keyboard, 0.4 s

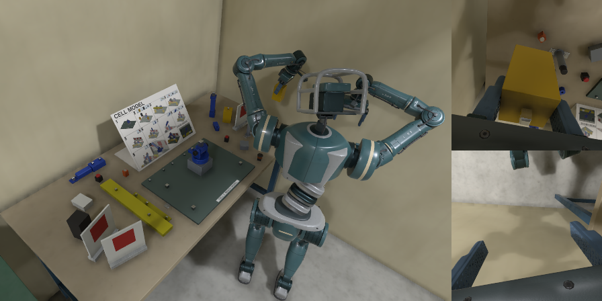R 675 758 1165, 0 100 0, -94 0 34, 110. L 359 742 1391, -25 95 17, -56 0 -83, 52. Base. Camera 1029, 6 65 75, 100 -9 0

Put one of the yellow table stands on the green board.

L> d5 f4 s1 x5
